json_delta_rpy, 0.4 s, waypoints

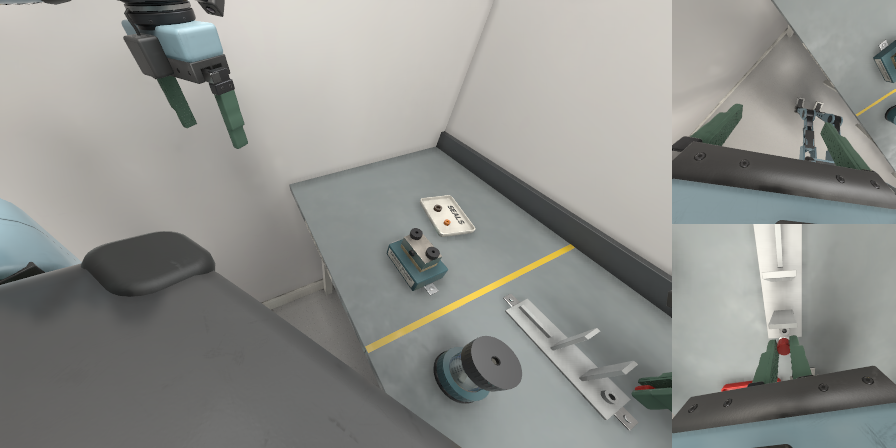R 448 -318 896, 1 1 -100, 91 -42 0, 17. L 369 381 1128, 0 0 -100, 0 -100 0, 110. Base. Camera 187 42 1288, 56 35 -75, 53 -85 0

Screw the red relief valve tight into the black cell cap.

{"right": {"position": {"x": -20.9, "y": 45.0, "z": 54.7}, "rotation": {"roll": -0.5, "pitch": -0.2, "yaw": 27.7}, "grip": 0.09}, "left": {"position": {"x": 0.0, "y": 0.0, "z": -0.2}}, "base": {"forward": -0.1, "left": 0.0, "turn_left": 0.0}}
